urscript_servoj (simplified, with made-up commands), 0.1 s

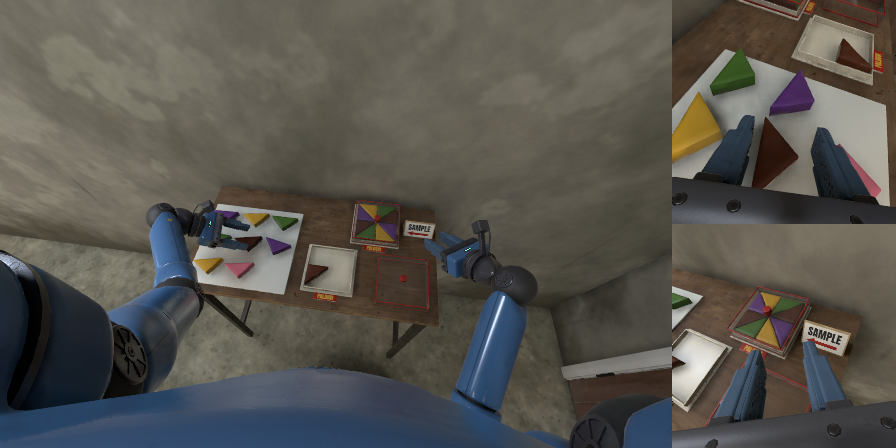R joints 17 -12 123 41 -73 132, 491 -198 194, 69 44 -58, 54 -84 0, 38. L joints 39 26 53 -131 104 -116, 503 346 69, 17 -80 -58, -98 -20 0, 56. Torso joints 743. Base. Camera 99 9 855, 53 7 -85, 13 -99 0
right: servoj([0.3051, -0.2122, 2.1445, 0.7136, -1.2810, 2.2994])
right: rq_move(153)
left: servoj([0.6753, 0.4479, 0.9253, -2.2898, 1.8232, -2.0198])
left: rq_move(102)
set_torso([0.743])
set_base([0.000, 0.000, 0.0000])

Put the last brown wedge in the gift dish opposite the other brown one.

left: servoj([0.6744, 0.4673, 0.8552, -2.3001, 1.7911, -2.0541])
set_base([0.000, 0.000, -0.0001])
